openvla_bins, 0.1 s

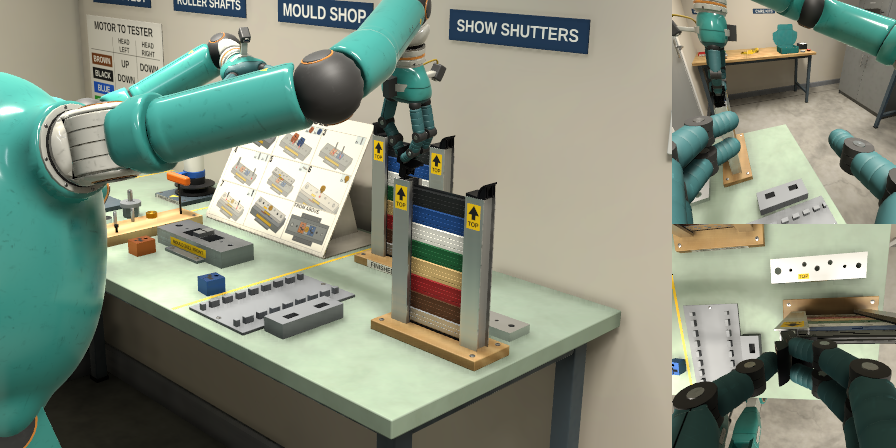R 113 -121 1559, 2 89 45, 69 31 -66, 5, tips 0 -11 145, 12 11 146, -12 11 146. L -129 -234 1705, 39 46 -80, -92 17 -35, 70, tips 0 44 146, 12 -43 147, -12 -43 147. Base. Camera 652, 0 -96 -29

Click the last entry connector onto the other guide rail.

128 129 127 128 128 128 0 128 128 128 128 128 128 128 128 128 128 128 128 128 128 128 142 128 128 128 128 128 128 128 128 128 128 128 128
